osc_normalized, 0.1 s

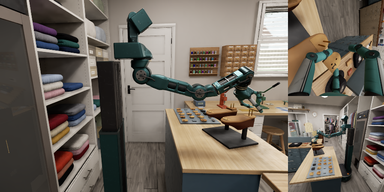R 767 5 1170, 69 5 -72, 56 -67 49, 68, tips 0 -20 155, 41 23 152, -52 30 152. Base. Camera 124 -897 1433, -4 98 -21, 100 4 -2

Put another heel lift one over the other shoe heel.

[0.005, 0.040, -0.003, 0.000, 0.000, 0.000, 0.28, 0.000, 0.000, 0.000, 0.000, 0.000, 0.000, 0.000, 0.000, 0.000, 0.000, 0.000, 0.000]
